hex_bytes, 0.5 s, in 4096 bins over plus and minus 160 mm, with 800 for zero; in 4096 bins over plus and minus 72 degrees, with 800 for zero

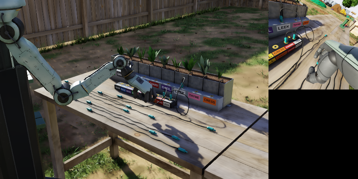R 40 691 1498, 3 98 19, 89 6 -45, 22, tips 22 27 129, 22 85 130, 7 52 89, -14 48 80. Base. Camera 760, -1 38 92, 100 3 0

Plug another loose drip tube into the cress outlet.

6ED8A87FB6DB8E4C7ACD6800800800800800800800800800800800800800800800
